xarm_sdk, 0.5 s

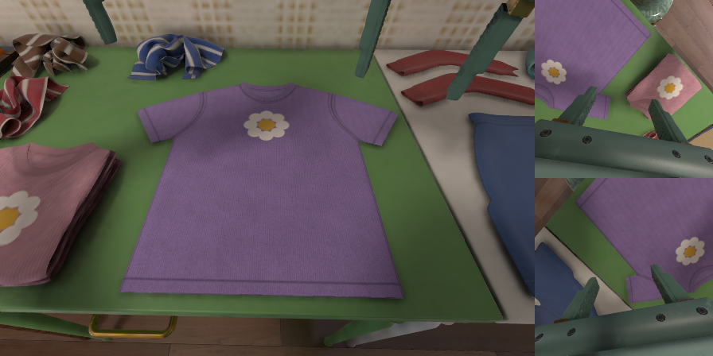R 503 -142 982, 0 0 -100, 46 89 0, 79. L 471 175 1031, -1 0 -100, -45 89 1, 79. Base. Head 0 52. Camera 267 0 1113, 61 0 -79, 0 -100 0
right.set_servo_cartesian([503.4, -141.9, 982.1, -179.8, -0.2, 152.6])
right.set_gripper_position(610)
left.set_servo_cartesian([471.0, 175.0, 1031.0, 179.7, -0.2, -153.0])
left.set_gripper_position(610)
base.move(0.0, 0.0, 0.0)
head.move(0.1, 52.1)

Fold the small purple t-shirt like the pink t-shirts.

right.set_servo_cartesian([559.5, -140.5, 951.7, -179.9, 0.0, 134.2])
right.set_gripper_position(525)
left.set_servo_cartesian([544.6, 158.4, 987.4, 180.0, -0.3, -134.5])
left.set_gripper_position(525)
